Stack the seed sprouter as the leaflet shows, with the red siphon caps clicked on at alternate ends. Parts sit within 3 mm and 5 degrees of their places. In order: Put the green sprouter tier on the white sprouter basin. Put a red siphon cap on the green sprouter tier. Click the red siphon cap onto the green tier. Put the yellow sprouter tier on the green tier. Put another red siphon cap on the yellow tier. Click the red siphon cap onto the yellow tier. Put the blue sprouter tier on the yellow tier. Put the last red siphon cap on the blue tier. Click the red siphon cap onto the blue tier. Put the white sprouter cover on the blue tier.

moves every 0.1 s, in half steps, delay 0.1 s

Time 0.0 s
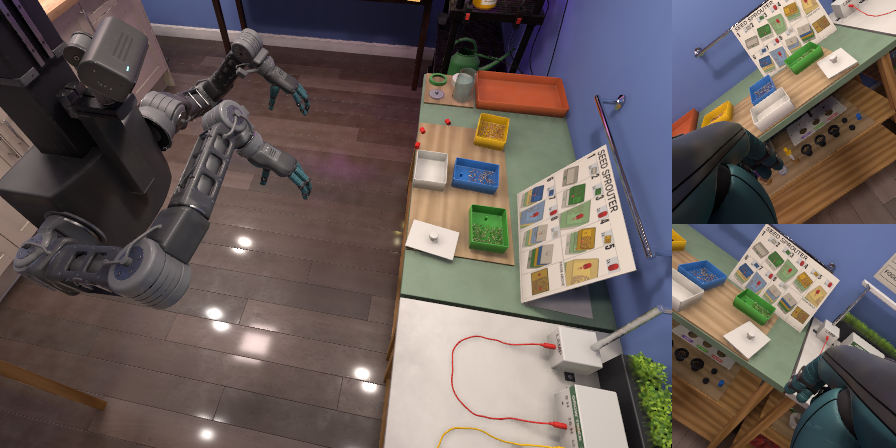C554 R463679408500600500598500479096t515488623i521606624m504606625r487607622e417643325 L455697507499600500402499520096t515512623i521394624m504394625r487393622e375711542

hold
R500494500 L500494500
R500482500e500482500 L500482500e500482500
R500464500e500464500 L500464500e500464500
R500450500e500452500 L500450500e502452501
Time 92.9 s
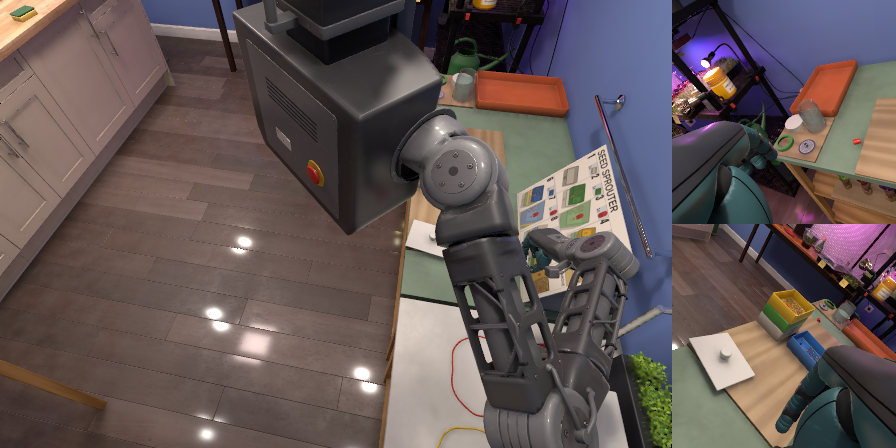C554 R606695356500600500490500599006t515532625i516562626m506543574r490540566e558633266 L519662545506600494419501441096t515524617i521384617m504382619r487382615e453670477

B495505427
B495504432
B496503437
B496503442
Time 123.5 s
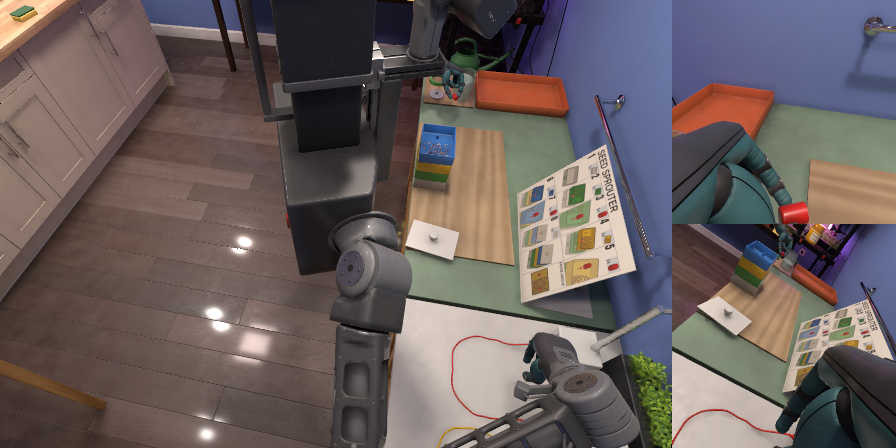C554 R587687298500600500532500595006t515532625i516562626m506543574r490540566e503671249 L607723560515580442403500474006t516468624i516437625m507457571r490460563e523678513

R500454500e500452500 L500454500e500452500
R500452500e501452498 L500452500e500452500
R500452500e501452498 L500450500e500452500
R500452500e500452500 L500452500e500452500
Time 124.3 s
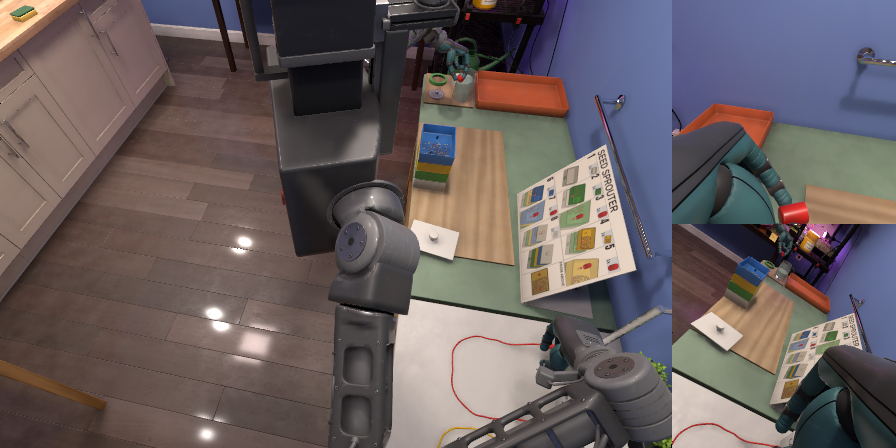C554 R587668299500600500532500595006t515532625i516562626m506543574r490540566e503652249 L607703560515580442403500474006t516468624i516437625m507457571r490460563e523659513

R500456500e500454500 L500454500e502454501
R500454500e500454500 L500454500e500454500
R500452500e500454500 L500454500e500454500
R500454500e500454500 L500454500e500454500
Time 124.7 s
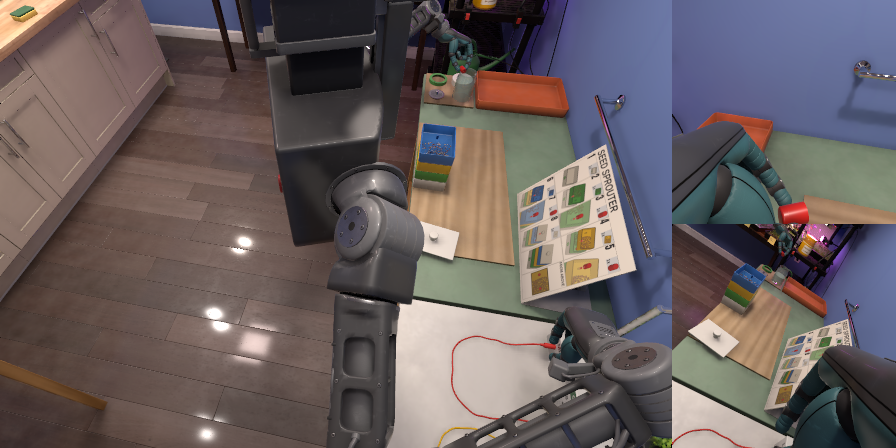C554 R587658299500600500532500595006t515532625i516562626m506543574r490540566e503643249 L607694560515580442403500474006t516468624i516437625m506457571r490460563e523650513

R500456500e500454500 L500456500e500454500
R500460500e498454499 L500460500e503454499
R500466500e497456501 L500466500e504454500
R500474500e497466501 L500474500e504462500
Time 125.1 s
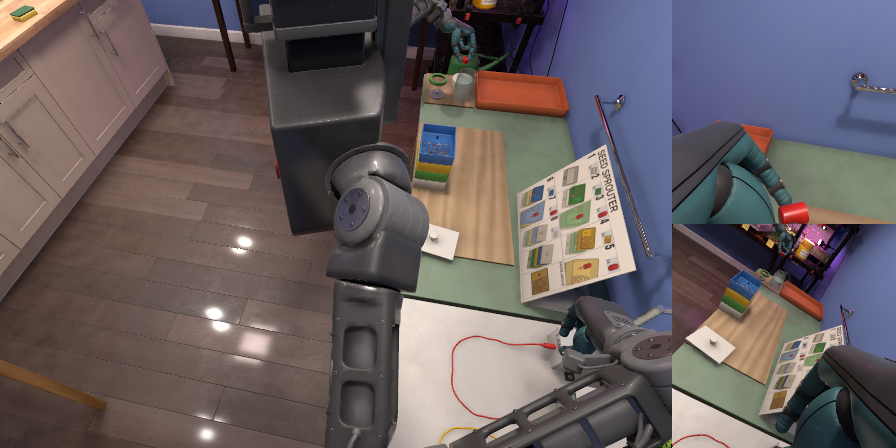C554 R587649299500600500532500595006t515532625i516562626m506543574r490540566e503633249 L607685560515580442403500474006t516468624i516437625m507457571r490460563e523640513

R500484500e497480501 L500484500e502476501
hold
hold
L498498499
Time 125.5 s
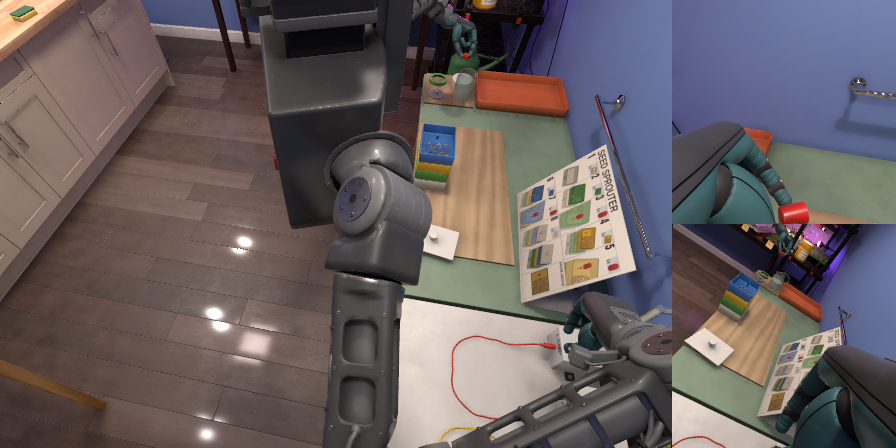C554 R587647298500600500532500595006t515532625i516562626m506543574r490540566e502629249 L607683560515580442403500474006t516468624i516437625m506457571r490460563e523635513

L493502484510504503500
L487508465522506505500
L480516445533508507500
L475516434537510507500
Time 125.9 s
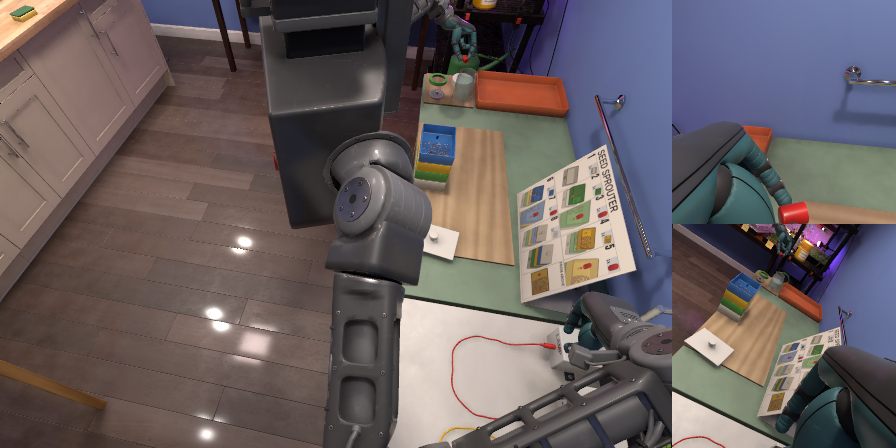C554 R587647298500600500532500595006t515532625i516562626m506543574r490540566e502629249 L605684556512586450403500477006t516468624i516437625m506457571r490460563e517641512

L472516427542512507500
L472518415551514508500
L467520404557516509500
L463524394561518506500
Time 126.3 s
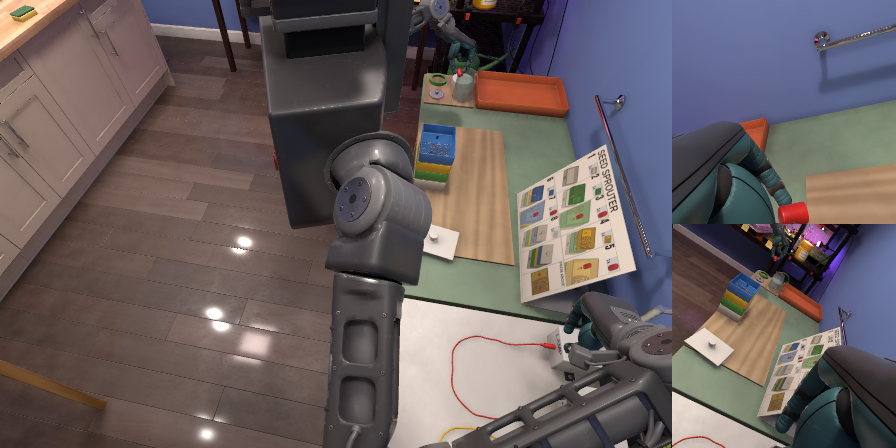C554 R587647299500600500532500595006t515532625i516562626m506543574r490540566e502629249 L599689542503598480401500486006t516468624i516437625m507457571r490460563e498653508

L460526391564520504500e412522474
L459528388565520502500
L459530388566520500500
L459534393565518498500
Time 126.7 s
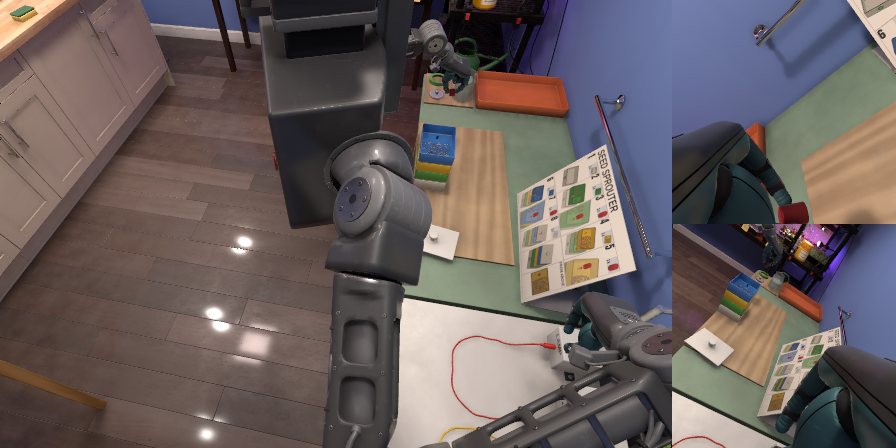C554 R587647298500600500532500595006t515532625i516562626m506543574r490540566e502629249 L590694521501597525400501500006t516468624i516437625m507457571r490460563e479658503

L458540394565518495500
L459548401563518494500
L462556412564518492500
L472558436552514492500
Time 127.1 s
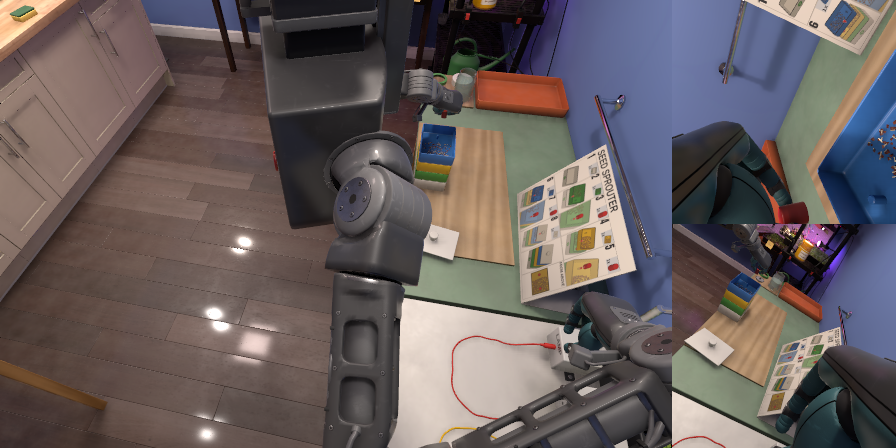C554 R587647298500600500532500595006t515532625i516562626m506543574r490540566e502629249 L582702502510576564401501514006t516468624i516437625m507457571r490460563e466663492

L485556462535510494500
L495540488520504497500
L498520499508502498500
L500504500
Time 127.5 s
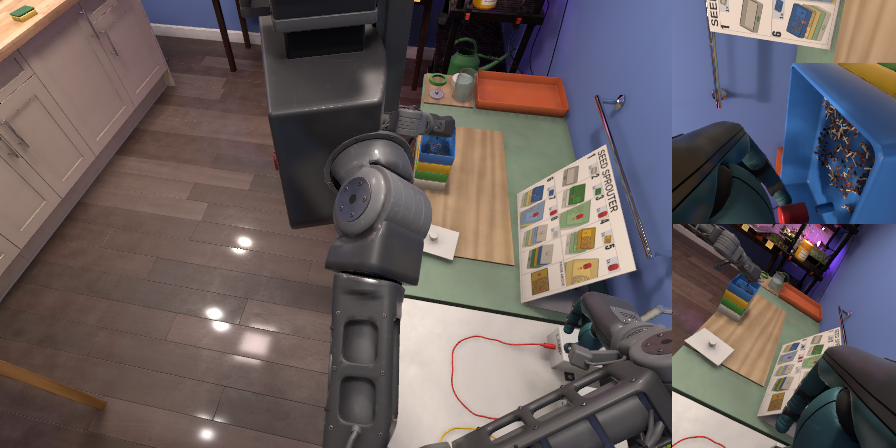C554 R587647298500600500532500595006t515532625i516562626m506543574r490540566e502629249 L580711495517560578402501520006t516468624i516437625m507457571r490460563e461668480

hold
hold
hold
L502504501500500504500
L503508502499500506500
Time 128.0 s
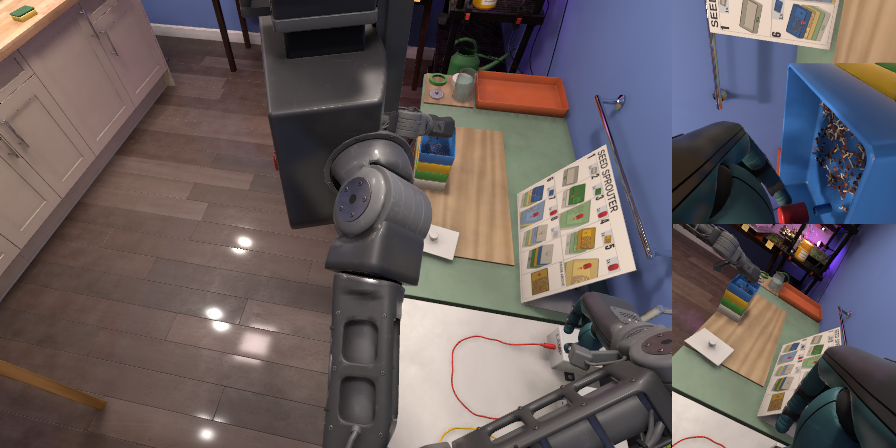C554 R587647298500600500532500595006t515532625i516562626m506543574r490540566e502629249 L580711495517560578402502520006t516468624i516437625m507457571r490460563e460668480

L502510501
L500512500
L498514499499500502500
L500514500
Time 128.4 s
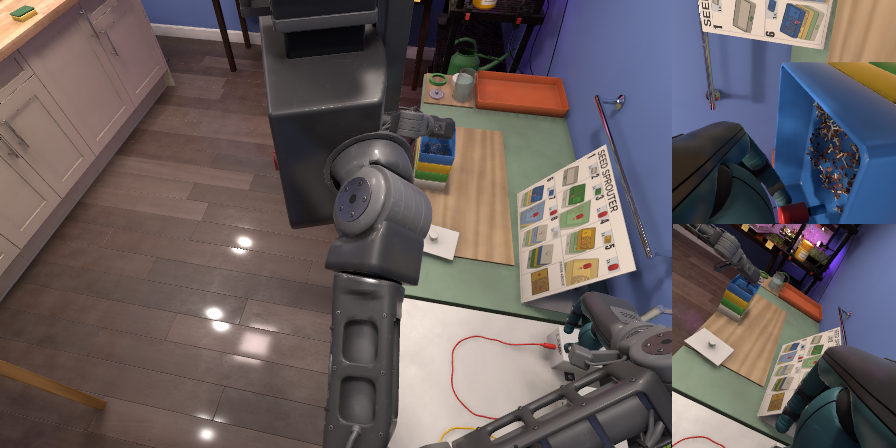C554 R587647298500600500532500595006t515532625i516562626m506543574r490540566e502629249 L580713495516561578402499520006t516468624i516437625m507457571r490460563e462668480

L500516500
L500516500
hold
hold
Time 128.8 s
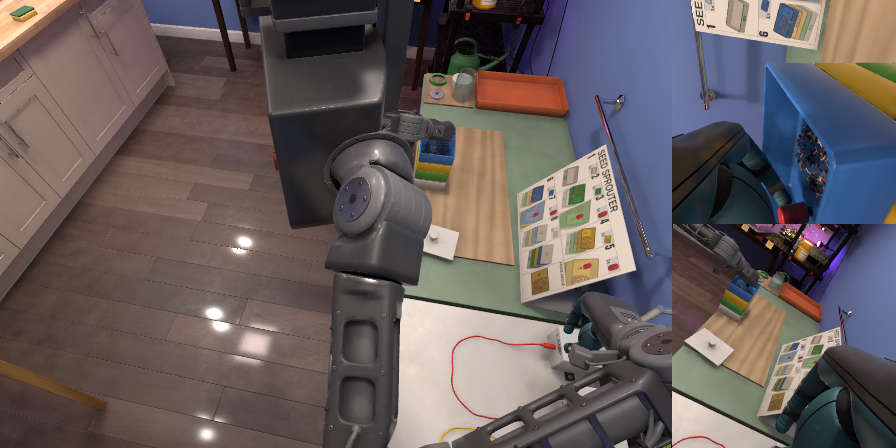C554 R587647298500600500532500595006t515532625i516562626m506543574r490540566e502629249 L580716495515561578402499520006t516468624i516437625m507457571r490460563e462669479

L500500500
hold
hold
L500502500t500499500i499500500
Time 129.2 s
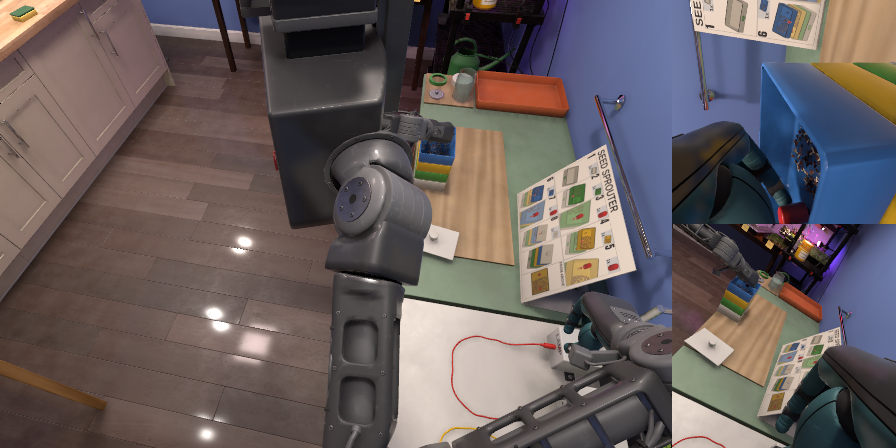C554 R587647298500600500532500595006t515532625i516562626m506543574r490540566e502629249 L580717495515561578402499520006t516468624i516437625m507457571r490460563e462669479

Lt500501500i500499500
Lt500504500i500497500
L500498500i500497500
L500496500t500504500m500500501r500500501
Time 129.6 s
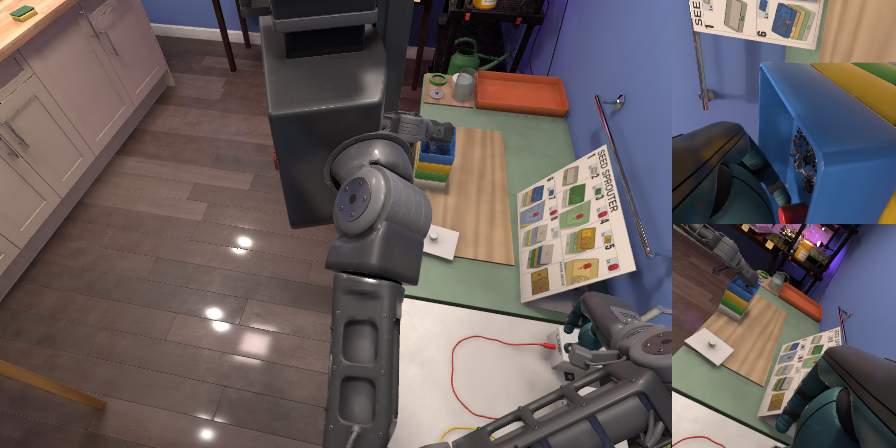C554 R587647298500600500532500595006t515532625i516562626m506543574r490540566e502629249 L580717495515561578402499520009t515470624i516436625m507457571r490460563e462669479

L499494502498500499500m500500502r500500502
L501480503490500501500i500498501
L501466503480500503500i500498501m500500503r500500502
L503460506462500506500t500498500i500501500m500500501r500500501
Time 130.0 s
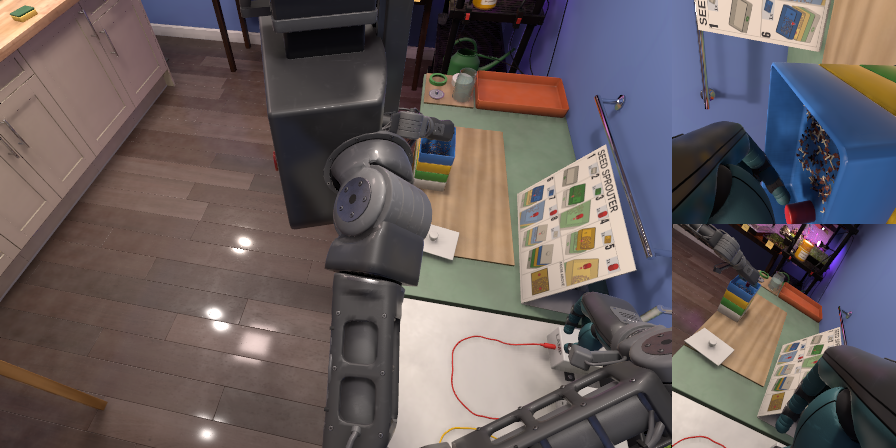C554 R587647298500600500532500595006t515532625i516562626m506543574r490540566e502629249 L580714495515564575402499520013t515473624i516433625m507457572r490460565e462668480

L503468506446500511500t500497501i500504500m500500502r500500501
L508470507438502513500t500499500i500503499m500499500
L510472506436502512500t500497500i500503500m500500501
L515474506434500511500m500500499
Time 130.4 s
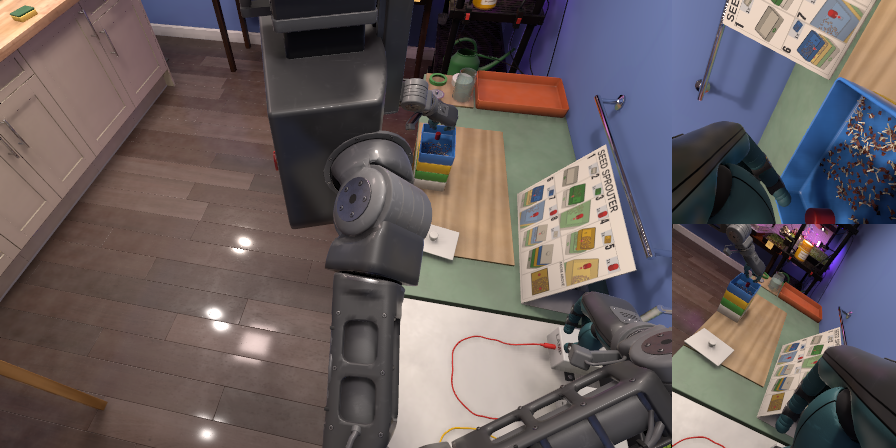C554 R587647299500600500532500595006t515532625i516562626m506543574r490540566e502629249 L580709495509588547402499521010t515471624i516436625m507456574r490460566e464661493

L518478508436500512500i500502500m500500498r500500498
L518486508443500512500t499500500i500501500m499500500r500500501
L518492505454500509500t500498500i500502500m499500500r500500499
L511496501472500505500t500499500m500500501r500500501
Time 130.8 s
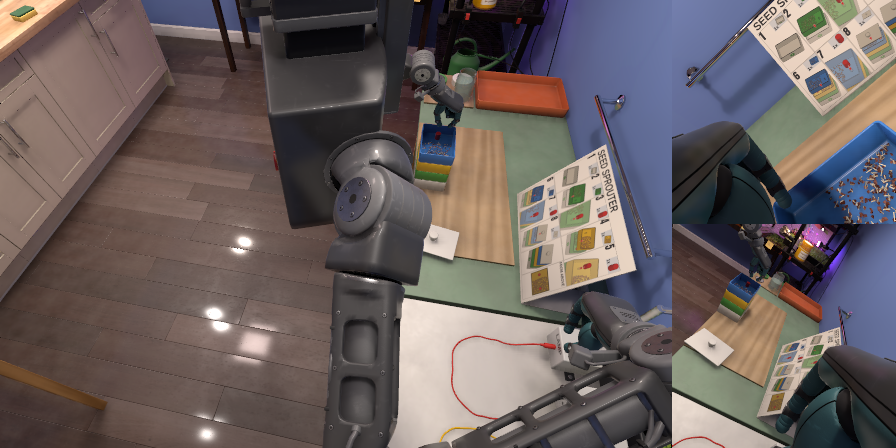C554 R587647299500600500532500595006t515532625i516562626m506543574r490540566e502629249 L584706496501600508402500520007t515469624i516437625m506457573r490460565e470653504

Lt500498500m500500499r500500499
Lt500501500i499500500m500500501r500500501
hold
Lt500501500
hold
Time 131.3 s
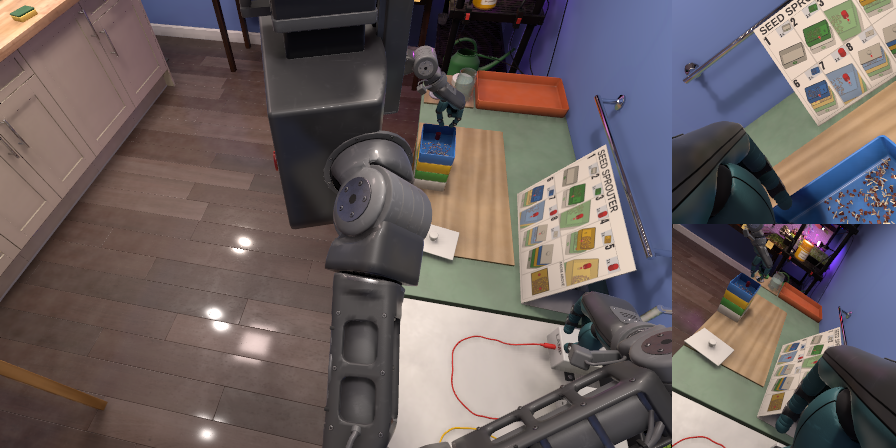C554 R587647299500600500532500595006t515532625i516562626m506543574r490540566e502629249 L584705495500600500402500521006t515469624i515438625m506457574r490460566e472653506

L498508499
L497520501
L498528503
L498530503
L499528502
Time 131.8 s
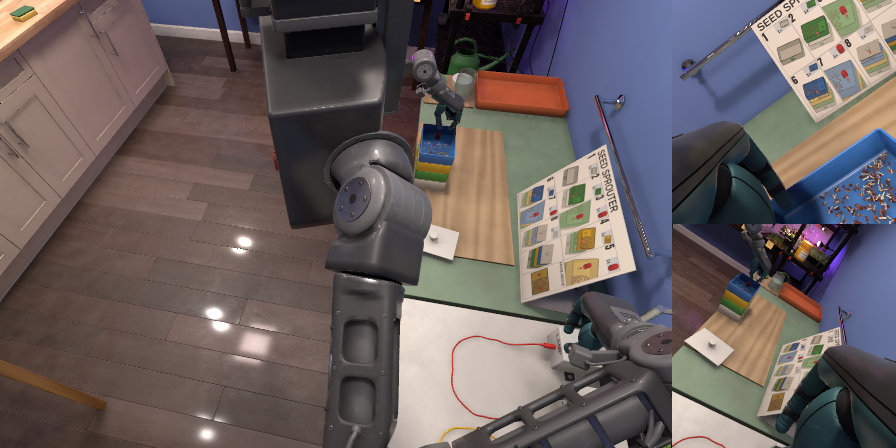C554 R587647298500600500532500595006t515532625i516562626m506543574r490540566e502629249 L584709495500600500402500521006t515469624i515438625m506457574r490460566e472653505

L497524501
L498520499
L499518502
L497520501
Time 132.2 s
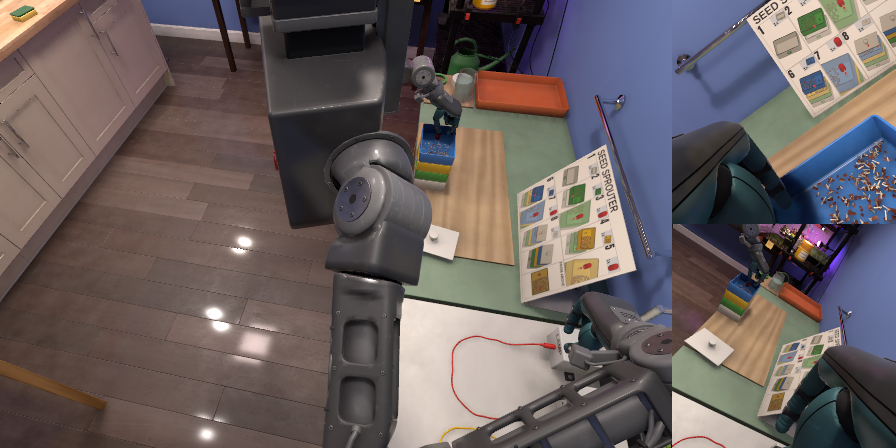C554 R587647299500600500532500595006t515532625i516562626m506543574r490540566e502629249 L584713496500600500402500521006t516469624i515438625m506457574r490460566e472654504

hold
L497508498t497499501
L497492496
L500472496
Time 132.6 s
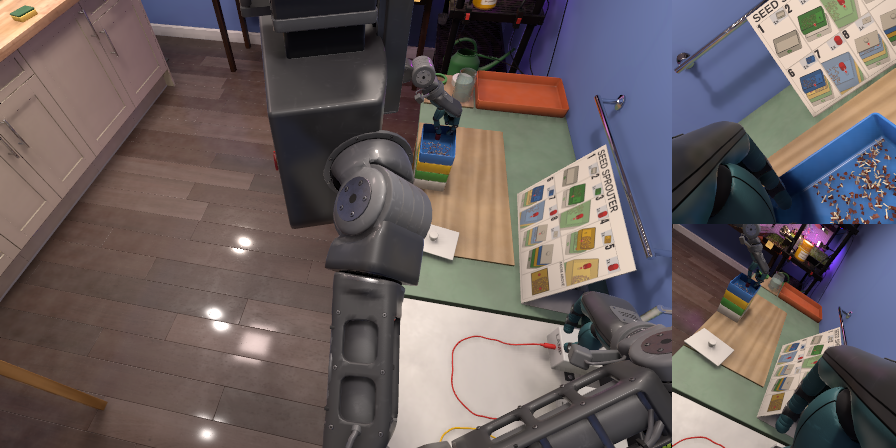C554 R587647299500600500532500595006t515532625i516562626m506543574r490540566e502629249 L584713496500600500402500521006t517469624i515438625m506457574r490460566e472654504

L504452497t499500500
L504456497t501500500
L501476498
hold
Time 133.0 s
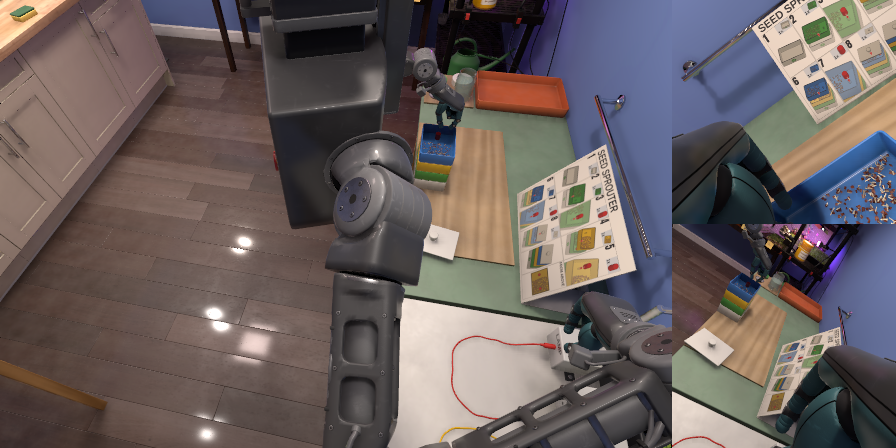C554 R587647299500600500532500595006t515532625i516562626m506543574r490540566e502629249 L584706495500600500402500521006t514468625i515438625m506457574r490460566e472653506

hold
hold
L497494480500510500500t500501499i500499500
L492488457500524500500t500503499i500497500
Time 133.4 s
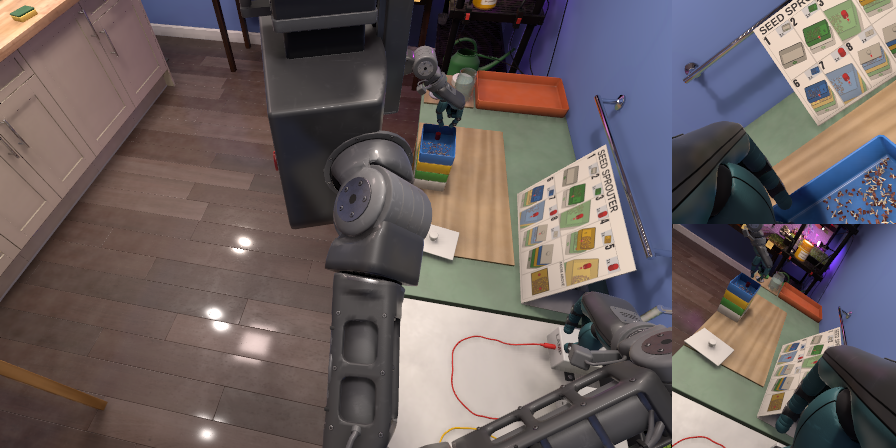C554 R587647298500600500532500595006t515532625i516562626m506543574r490540566e502629249 L584705495500600500402500521006t515468625i515438625m506457574r490460566e472652506

L487486429500538500500t500503500
L483492411500548500500t500504500i500496500
L482498396500554500500
L480504393500554500500t500504500i499496500
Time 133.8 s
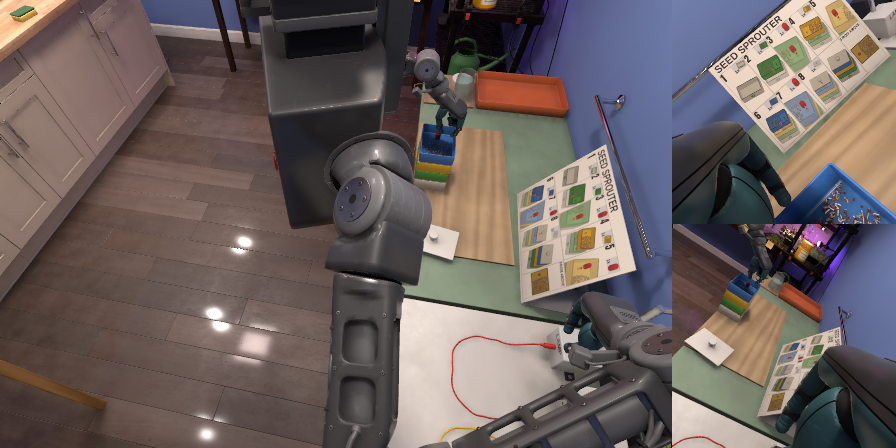C554 R587647299500600500532500595006t515532625i516562626m506543574r490540566e502629249 L581703480500600500412500547011t515472624i516435625m506457574r490460566e473650508

L480508393500554500500
L480512393498554499500t500504500i499496500e535522490
L481516395498556499500i500497500e540530481
L481520395500556500500t500504500i500496500
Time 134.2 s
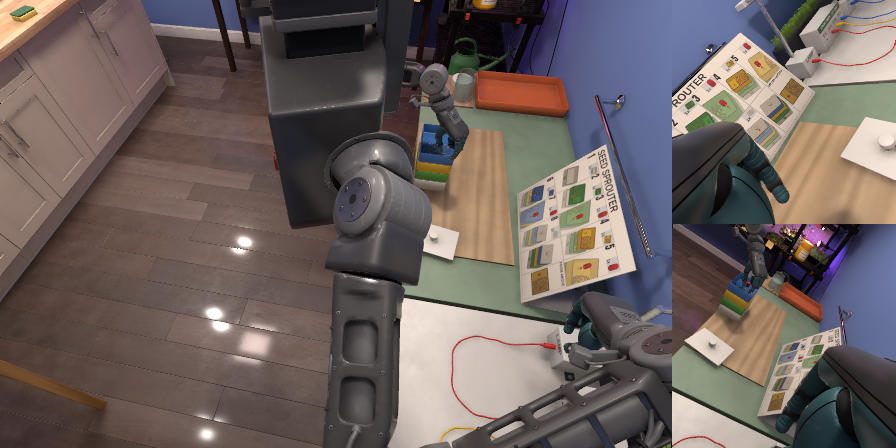C554 R587647299500600500532500595006t515532625i516562626m506543574r490540566e502629249 L577705458500600500436500577017t515476624i515431625m506457574r490460566e479652509

L482526396500554500500i500497500
L483530399500554500500t500504500i500496500
L482538401500554500500
L483544403500554500500t500504500i500497500
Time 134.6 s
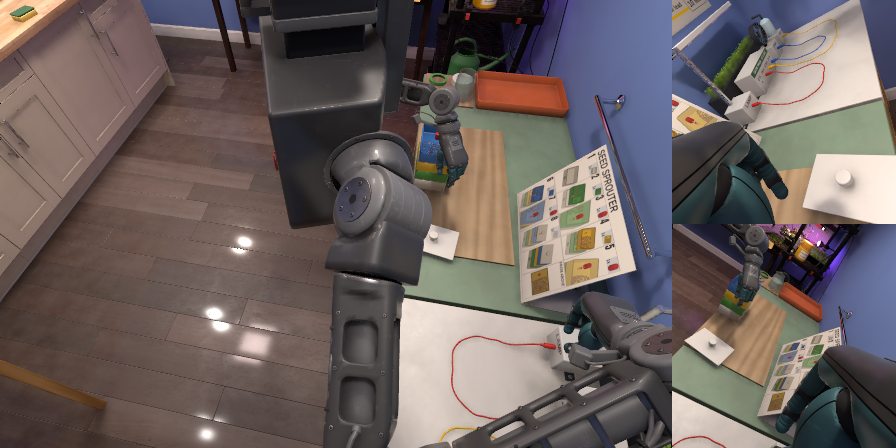C554 R587647298500600500532500595006t515532625i516562626m506543574r490540566e502629249 L574710437500600500470500595023t515480624i515426625m506457574r490460566e489659503

L483554408500554500500i500498500
L485564416500554500500
L489576430500554500500
L492582445500552500500
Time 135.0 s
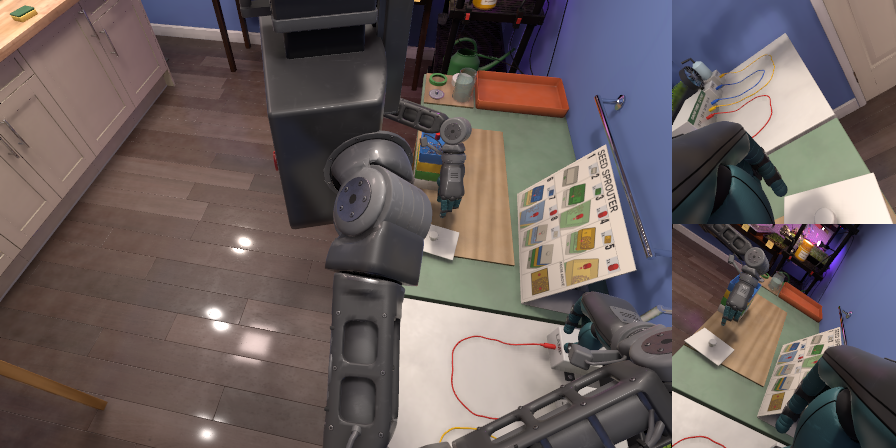C554 R587647299500600500532500595006t515532625i516562626m506543574r490540566e502629249 L570722419500600500508500600027t515483624i515424625m506457574r490460566e500666493

L495576468500544500500
L497560485500532500500
L500534496500518500500
hold
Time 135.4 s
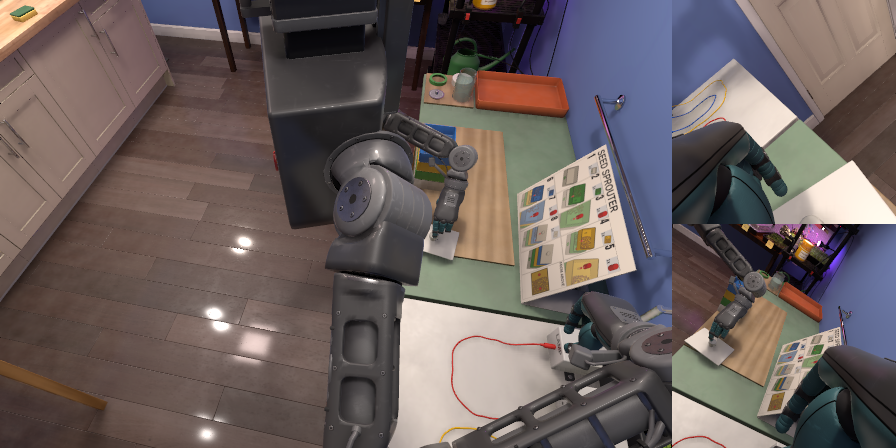C554 R587647299500600500532500595006t515532625i516562626m506543574r490540566e502629249 L569736413500600500536500593027t514483624i515424625m506457574r490460566e510670484

hold
L499500502
hold
hold
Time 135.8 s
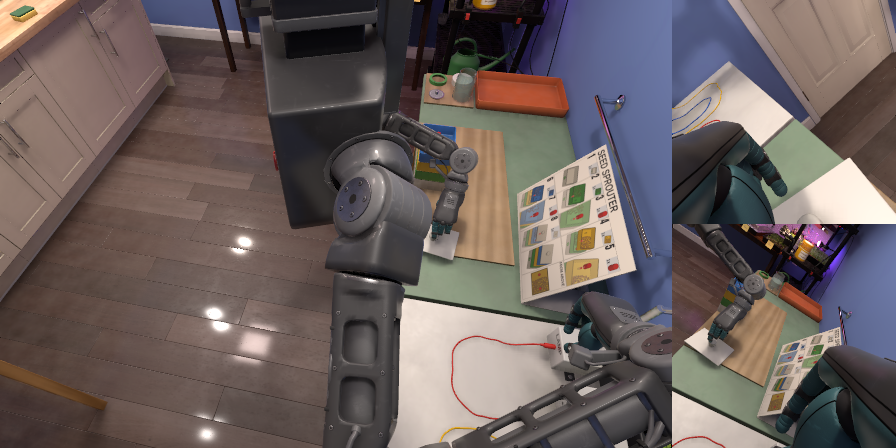C554 R587647298500600500532500595006t515532625i516562626m506543574r490540566e502629249 L569737413500600500537500593027t514483624i515424625m506457574r490460566e511670483

L500520504
L499540506500498500500
L498548503
L498538499t501494500i500505500
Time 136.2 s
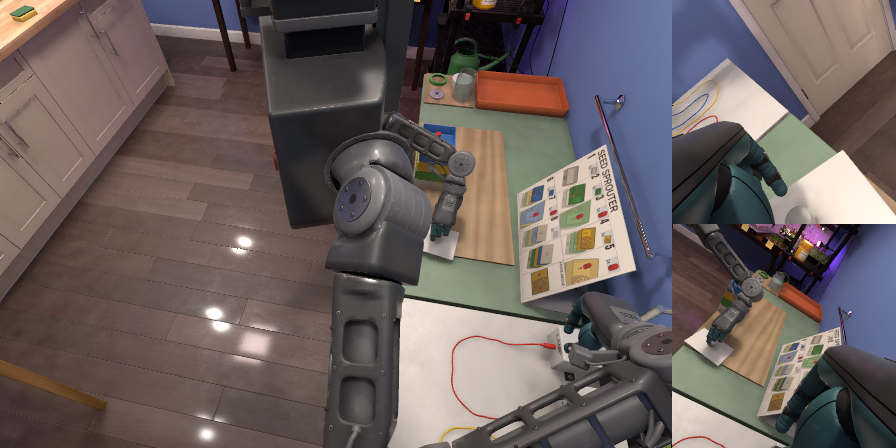C554 R587647298500600500532500595006t515532625i516562626m506543574r490540566e502629249 L569742414500600500536500593027t515483624i515424625m506457574r490460566e510670483

L500524500
Li500505500
L500502500t500496500i500505500
Lt500497500i500505500
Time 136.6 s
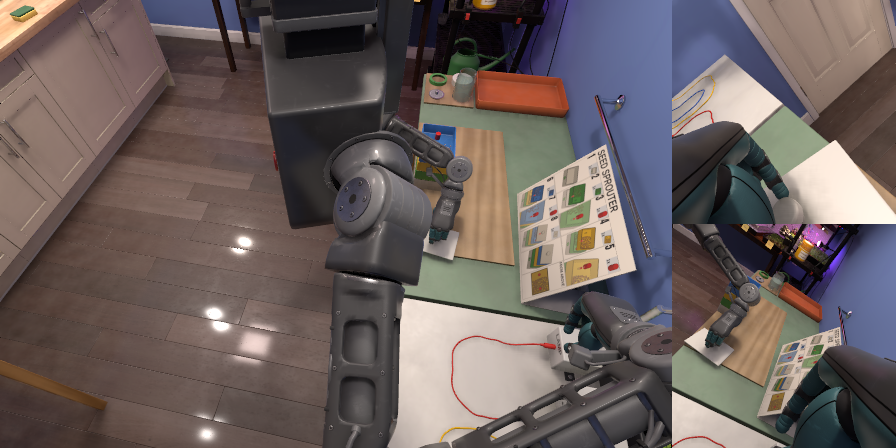C554 R587647299500600500532500595006t515532625i516562626m506543574r490540566e502629249 L569746414500600500536500593019t515477624i515429625m506457574r490460566e510671481

Lt500497500i500505500
Lt500496500i500505500
Lt500496500i500505500
Lt500496500i499500500
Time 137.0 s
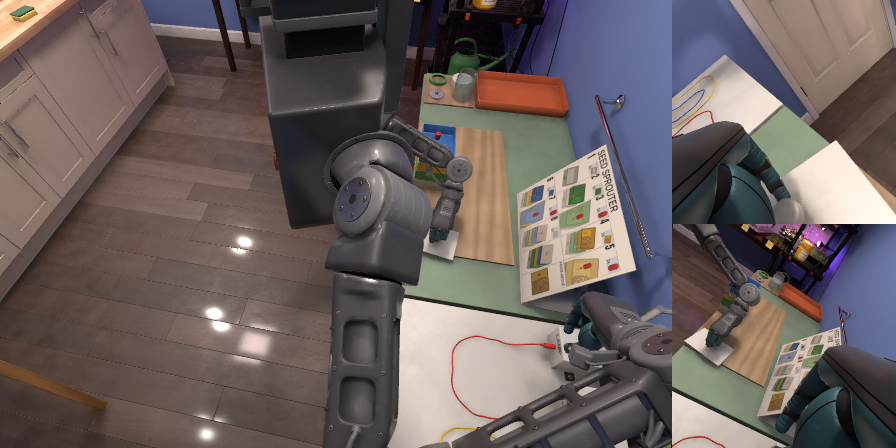C554 R587647298500600500532500595006t515532625i516562626m506543574r490540566e502629249 L569746414500600500536500593013t515474624i515433626m506457574r490460566e510671481

Lt500496499i500506498
Lt501489497i502513496m500500497r500500497
Lt501482494i503521493
Lt501481494m500500497r500500497
L502496501t501481494i503520493m500500497r500500497
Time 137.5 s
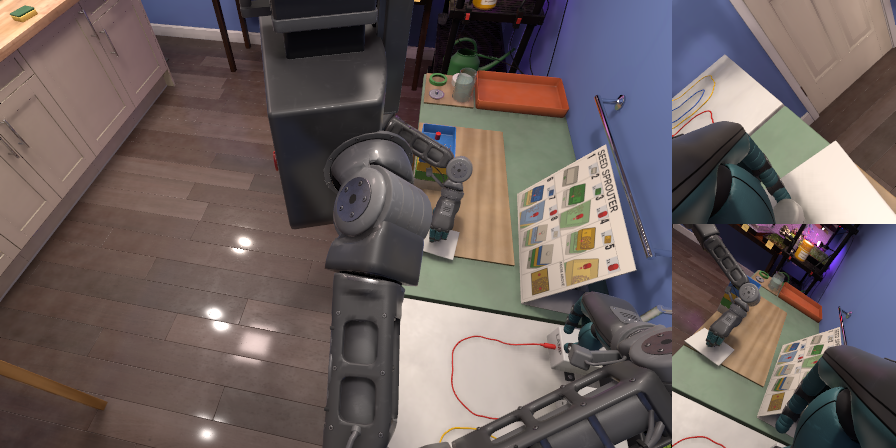C554 R587647298500600500532500595006t515532625i516562626m506543574r490540566e502629249 L569746414500600500536500593011t515472624i515436625m506457572r490460564e510671481

L500470500m500500497r500500497
L500438500m500500497r500500497
L499410502m500500497r500500497
L499394502e497488526
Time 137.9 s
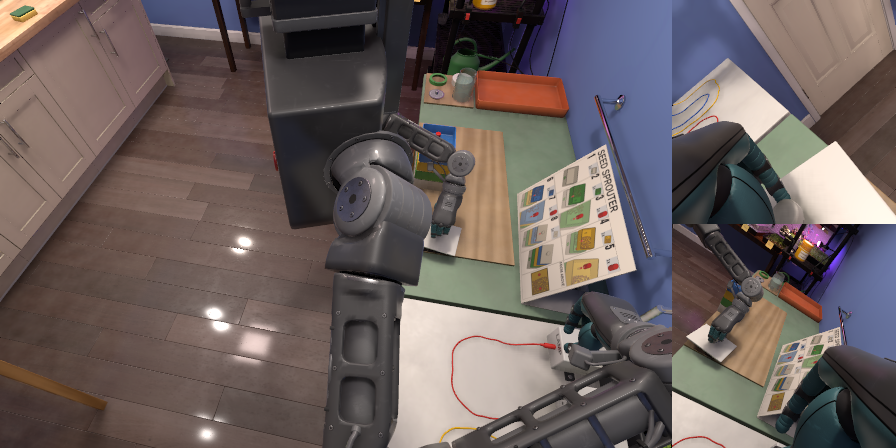C554 R587647299500600500532500595006t515532625i516562626m506543574r490540566e502629249 L569738414500600500536500593011t515472624i515436625m506456568r490460560e510670483

L499386502m500500497r500499497
L500388504499496502500
L504400525499476502500m500500497
L504418550499452502500m500499498r500499499
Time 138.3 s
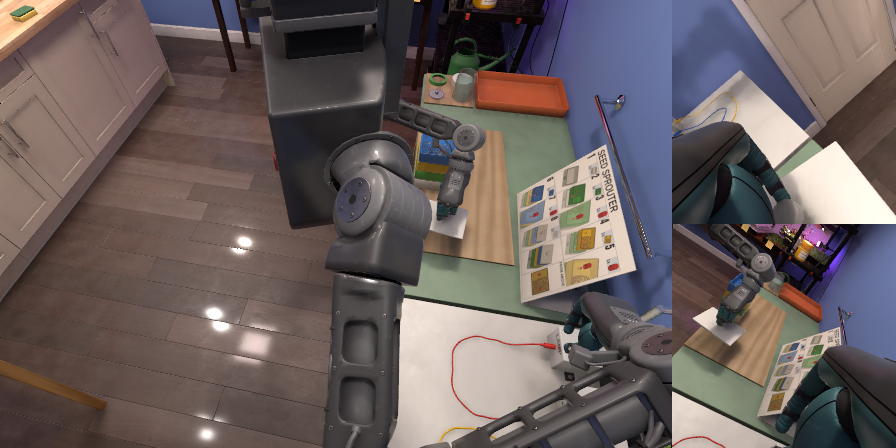C554 R587647298500600500532500595006t515532625i516562626m506543574r490540566e502629249 L569716415500600500534500594011t515472624i515436625m506456565r490459557e510667489

L504438575499436502500
L508452589499432502500
L512464598500434500500
L512470601500434500500e423456548
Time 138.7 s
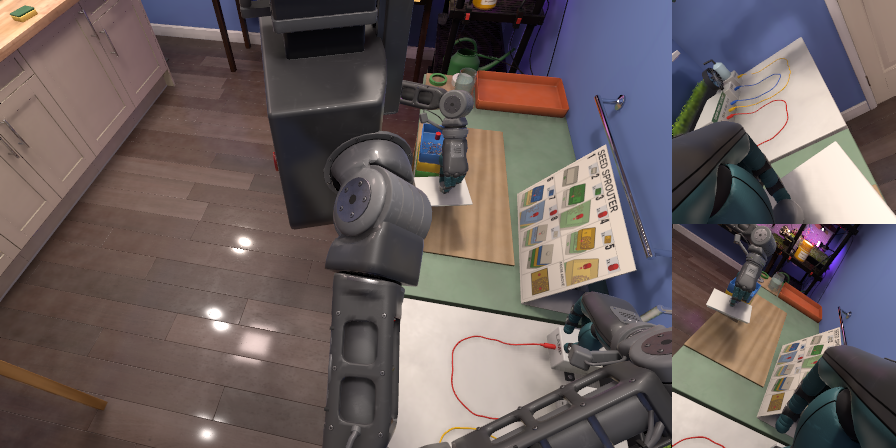C554 R587647298500600500532500595006t515532625i516562626m506543574r490540566e502629249 L570703430500600500490500600011t515472624i515436625m506456563r490458556e498661500

L512476603500434500500
L512480603500432500500
L512484605500432500500
L512486605500434500500e436462517
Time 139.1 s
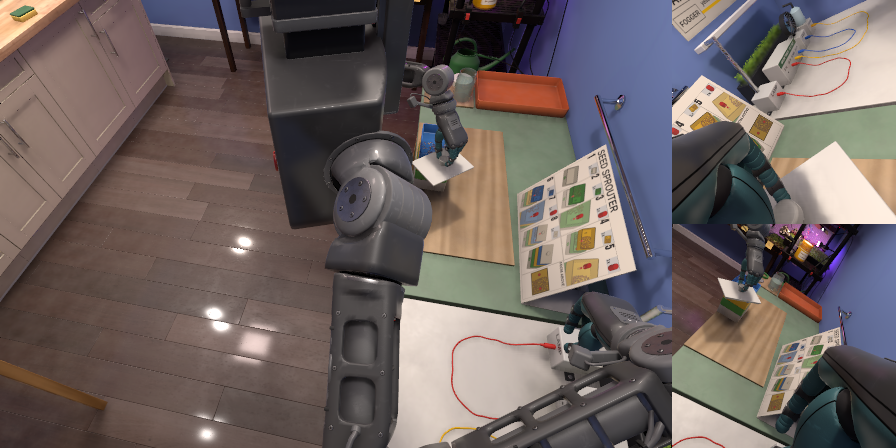C554 R587647299500600500532500595006t515532625i516562626m506543574r490540566e502629249 L573698451500600500446500584011t515472624i515436625m506456563r490458556e483652509

L512490605500434500500e440476505
L511494604500434500500e444488494
L511500604500434500500e452502483
L512506598500436500500
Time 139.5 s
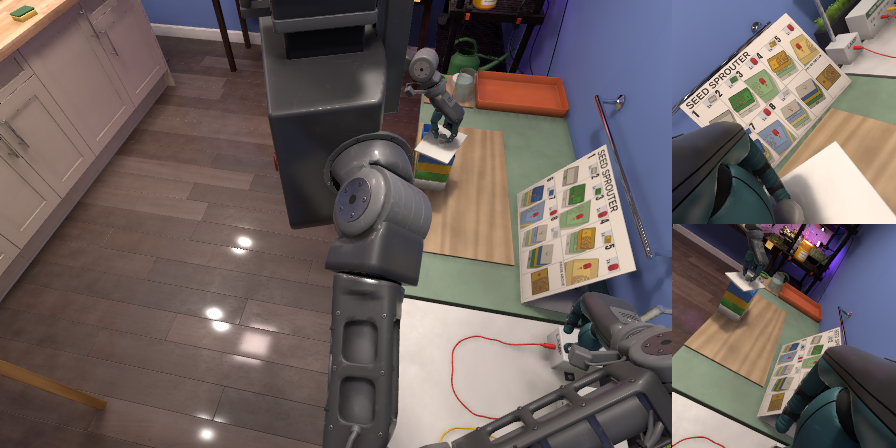C554 R587647299500600500532500595006t515532625i516562626m506543574r490540566e502629249 L575697472500600499414501551011t515472624i515436625m506456563r490458556e471646511

L508520576502450501500
L505530549502466501500
L502524522502482501500
hold
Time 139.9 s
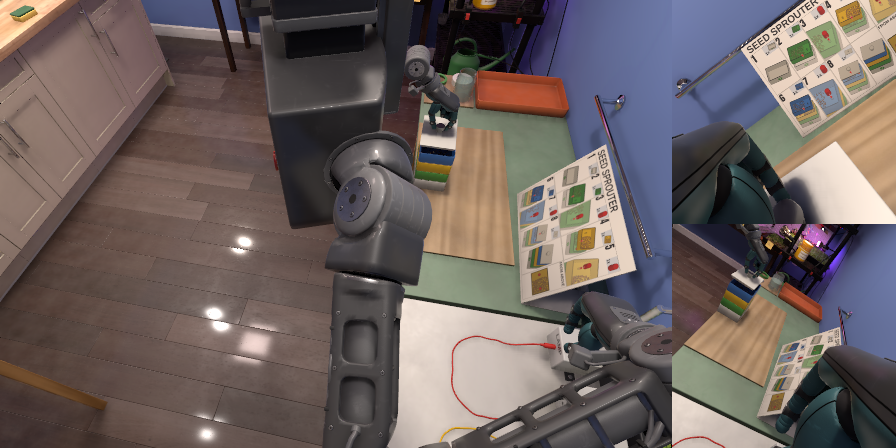C554 R587647299500600500532500595006t515532625i516562626m506543574r490540566e502629249 L577700486500600499402500521011t515472624i515436625m506456563r490458556e465649506

hold
hold
L506510494503500495500
L511520492507498492500
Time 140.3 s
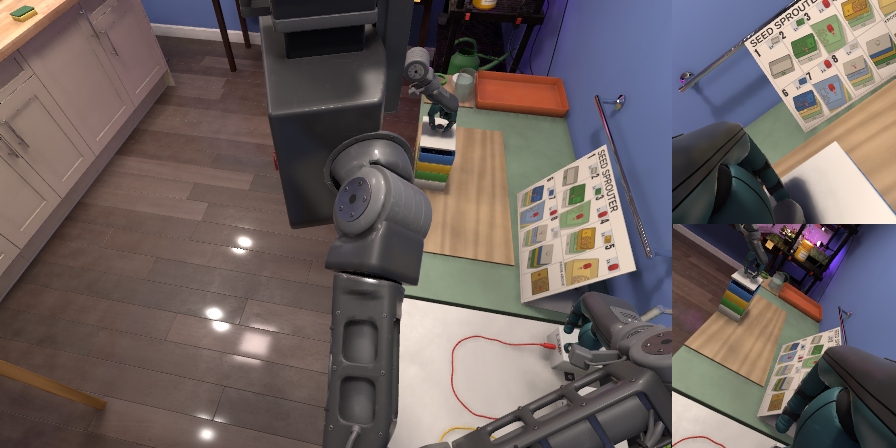C554 R587647298500600500532500595006t515532625i516562626m506543574r490540566e502629249 L577701486500600500402500520011t515472624i515436625m506456563r490458556e465650505

L508518493506498494500
hold
L501504503
L500506500
